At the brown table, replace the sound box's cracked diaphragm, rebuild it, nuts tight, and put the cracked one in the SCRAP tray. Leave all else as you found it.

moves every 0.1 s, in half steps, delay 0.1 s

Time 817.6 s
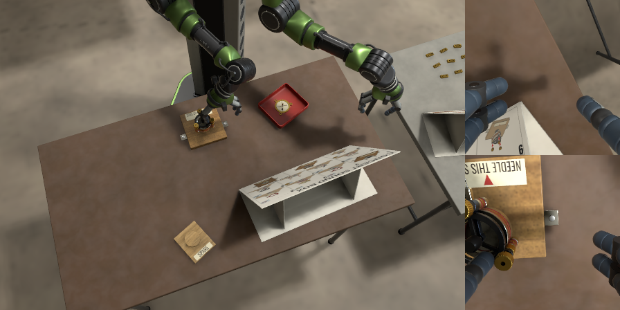C566 R495808427500600500593500538093t500445646i512554647m488554647e450731493 L626797427500600500597500475064t500541645i512460647m488459647e540742484

R527498533
R539498517t500502500
R547498496t500504500
R538496488t500505500
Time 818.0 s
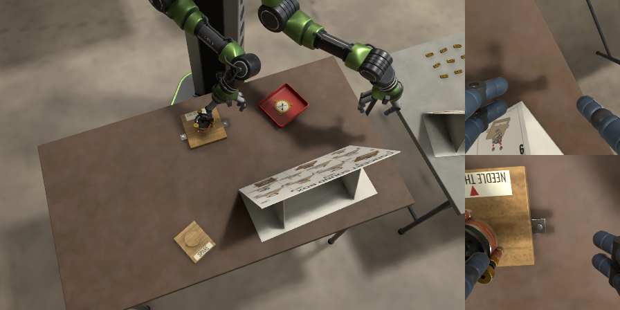C566 R499808431500600501593500537096t500441645i512554647m488554647e452731494 L625796427500600500597500475064t500541645i512460647m488459647e540742484

R518494492t500504500
R483496514t500502500
R455500535t500500501
R447498519t500499501
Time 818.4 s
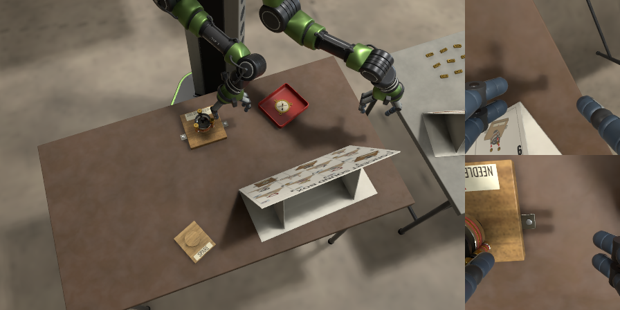C566 R501808431500600500593500538091t500446645i512554647m488554647e455729492 L626797427500600500597501475064t500541645i512460647m488459647e540742484

R458498488t500499500
R478498457
R496500447
R504498472
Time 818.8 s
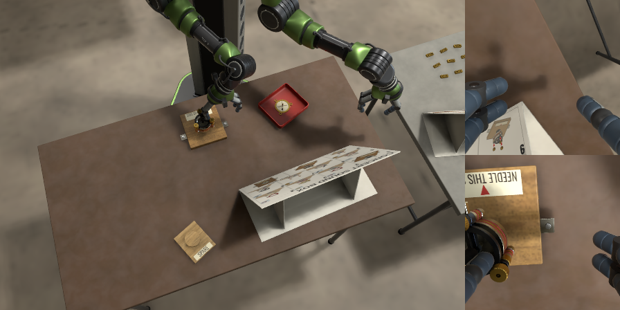C566 R494808427500600500593499538093t500445646i512554647m488554647e450731492 L625796427500600500597500475064t500541645i512460647m488459647e540742484

R507498508
R512498538
R522498543t500501500
R537498524
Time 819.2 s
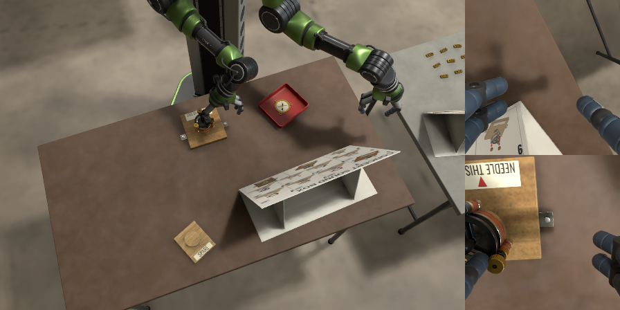C566 R496808429500600500593500538097t500440645i512554647m488554647e450731493 L626797426500600500597500475064t500541645i512460647m488459647e540742484

R547498498t500506501
R538498488t500507501
R518496492t500506501
R485496513
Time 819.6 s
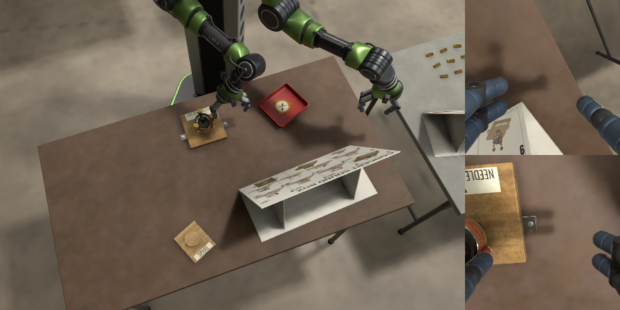C566 R502807430500600500593500537092t500445645i512554647m488554647e456728491 L625796428500600500597500475064t500541645i512460647m488459647e540742484

R456500533t500499500
R447498519
R457498491
R478498459
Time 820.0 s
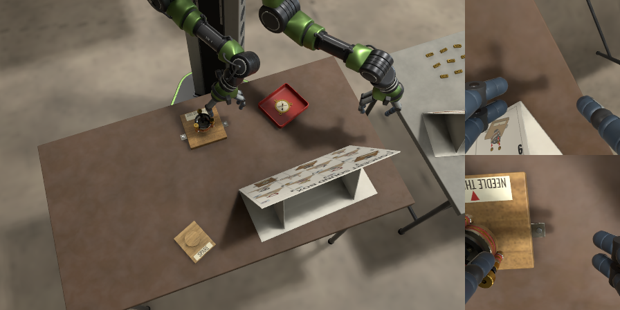C566 R496807433500600500593499538092t500446646i512554647m488554647e450733496 L625797427500600500597500475064t500541645i512460647m488459647e540742484

R496500447t500499500
R505498469
R507498508
R512498538
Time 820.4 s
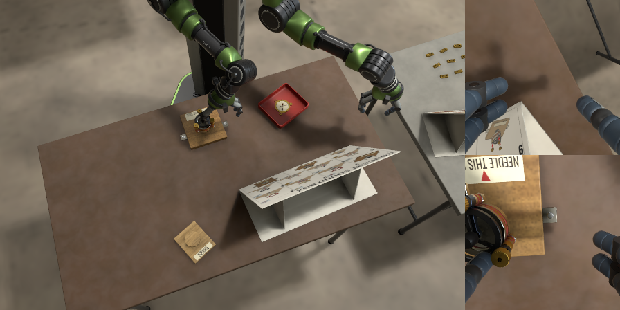C566 R495808426500600501593499538093t500444646i512554647m488554647e451730491 L626797427500600500597500475064t500541645i512460647m488459647e540742484

R523498545
R537498524
R547498498t500507501
R538498488t500507501
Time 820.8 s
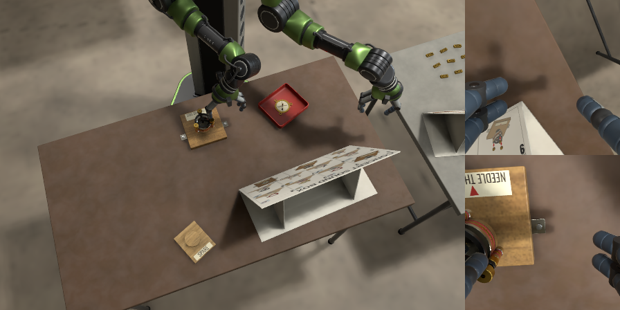C566 R500808432500600501593500537095t500442645i512554647m488554647e454730492 L625796427500600500597500475064t500541645i512460647m488459647e540742484

R518496492t500506501
R483498514t500503500
R454500533t500499500
R447498519
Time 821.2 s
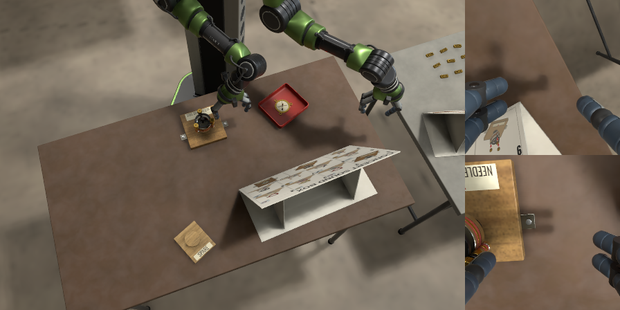C566 R500808432500600501593500538090t500447646i512554647m488554647e452731494 L626797426500600500597501475064t500541645i512460647m488459647e540742484

R457496491
R478498459
R495500445t500499500
R505500469
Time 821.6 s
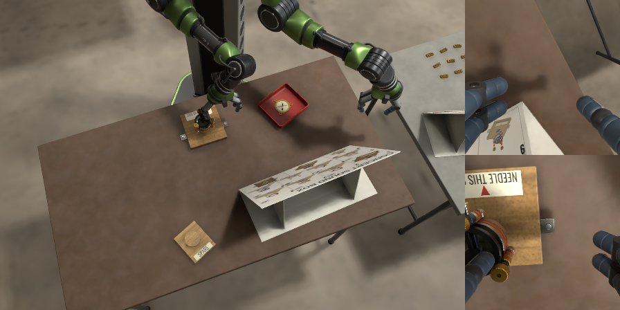C566 R494807429501600500593499538092t500445646i512554647m488554647e449733494 L625796427500600500597500475064t500541645i512460647m488459647e540742484

R507498508
R512498538
R523498545
R537498524t500504500
